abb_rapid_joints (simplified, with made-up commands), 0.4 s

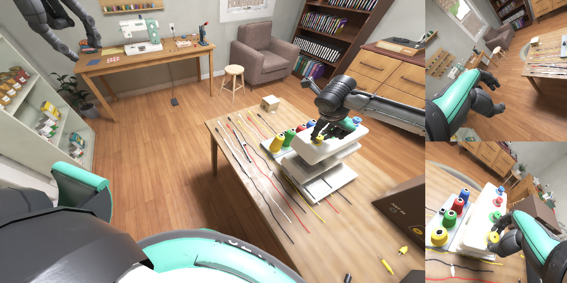R joints 85 41 -90 98 50 -99 111, 536 -211 263, 0 1 -100, 56 -83 0, 27, tips 16 24 125, 24 66 125, 6 66 125, -10 43 56, -22 42 51. L joints 113 107 -63 127 98 -89 22, 318 398 548, 13 0 -99, -99 0 -13, 40, tips 15 -19 125, 24 -74 126, 6 -74 125, -10 -40 66, -21 -40 59. Torso joints 333. Base. Head 20 48. Camera 93 27 645, 59 23 -77, 34 -94 -2
T_ROB_R: MoveAbsJ [85.4,41.2,-90.4,97.6,49.7,-99.4,111.0], v10, fine, tool0;
T_ROB_R: g_MoveTo 26.7;
T_ROB_R: Set_thumb [16.2,24.2,124.8];
T_ROB_R: Set_index [23.6,65.5,125.3];
T_ROB_R: Set_middle [5.6,66.2,125.3];
T_ROB_R: Set_ring [-10.0,43.1,55.7];
T_ROB_R: Set_little [-21.8,41.7,51.1];
T_ROB_L: MoveAbsJ [113.1,107.0,-63.2,127.2,97.8,-88.6,21.5], v10, fine, tool0;
T_ROB_L: g_MoveTo 39.8;
T_ROB_L: Set_thumb [15.1,-19.2,124.6];
T_ROB_L: Set_index [23.7,-74.1,125.6];
T_ROB_L: Set_middle [5.7,-73.9,125.4];
T_ROB_L: Set_ring [-10.2,-40.1,65.8];
T_ROB_L: Set_little [-21.2,-39.5,59.1];
Set_torso [333.3];
Set_base [0.0,0.0,0.0];
Set_head [20.0,48.0];

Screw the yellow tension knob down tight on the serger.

T_ROB_R: MoveAbsJ [85.5,46.3,-90.8,102.7,47.6,-90.8,99.9], v60, fine, tool0;
T_ROB_R: g_MoveTo 29.6;
T_ROB_R: Set_thumb [15.2,23.5,124.8];
T_ROB_R: Set_index [23.6,68.5,125.3];
T_ROB_R: Set_middle [5.5,67.8,125.2];
T_ROB_R: Set_ring [-10.0,41.1,61.7];
T_ROB_R: Set_little [-21.8,40.6,54.1];
T_ROB_L: MoveAbsJ [113.2,107.0,-63.1,127.3,97.9,-88.7,21.6], v10, fine, tool0;
T_ROB_L: g_MoveTo 39.9;
T_ROB_L: Set_thumb [15.6,-19.2,124.6];
T_ROB_L: Set_index [23.8,-74.8,125.6];
T_ROB_L: Set_middle [5.7,-74.0,125.4];
T_ROB_L: Set_ring [-10.2,-40.0,65.8];
T_ROB_L: Set_little [-20.8,-39.6,59.2];
